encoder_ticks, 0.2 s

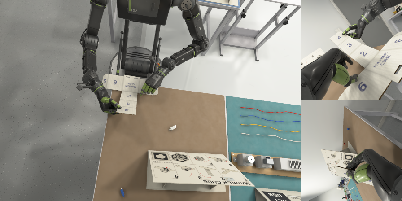R joints 33 13 -18 82 70 -41 93, 642 -45 165, 30 90 32, 73 0 -68, 0, tips 16 36 124, 24 49 125, 6 51 125, -10 43 56, -22 42 51. L joints 9 35 -37 118 2 -28 32, 477 69 30, 55 -34 -76, -65 40 -65, 19, tips 15 -24 123, 15 -73 125, 6 -43 74, -10 -40 66, -21 -39 59. Torso joints 375. Base. Camera 935 32 1101, -36 7 -93, -10 99 12
2421,2195,1848,2983,2846,1577,3107,0,16,36,124,24,49,125,6,51,125,-10,43,56,-22,42,51,2155,2445,1624,3390,2071,1733,2412,19,15,-24,123,15,-73,125,6,-43,74,-10,-40,66,-21,-39,59,375,0,0,2048

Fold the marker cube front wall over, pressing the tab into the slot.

2366,2192,1867,3044,2931,1640,2930,0,18,50,119,22,43,122,6,44,122,-11,42,56,-22,42,51,2153,2442,1623,3384,2068,1736,2412,30,16,-13,125,15,-73,125,6,-43,74,-10,-40,66,-21,-39,59,374,0,0,2048
